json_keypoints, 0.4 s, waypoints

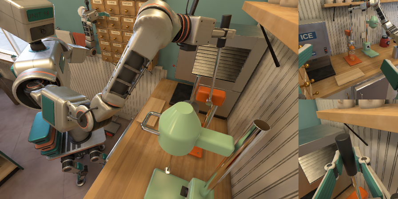R 707 -618 647, 98 9 -15, 11 -99 11, 24. L 424 226 564, 35 -93 -7, -90 -32 -29, 144. Camera 307 -945 752, 31 70 -64, 92 -39 2
{"right": {"points": [588.9, -629.5, 665.0, 704.6, -596.4, 645.1, 709.5, -640.2, 649.8]}, "left": {"points": [381.5, 338.1, 572.0, 350.2, 199.9, 539.9, 498.0, 252.5, 587.8]}}

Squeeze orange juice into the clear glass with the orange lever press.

{"right": {"points": [595.1, -633.1, 666.7, 711.9, -612.4, 646.3, 714.0, -632.3, 647.9]}, "left": {"points": [381.8, 338.0, 572.1, 350.3, 199.9, 539.8, 498.1, 252.3, 587.7]}}
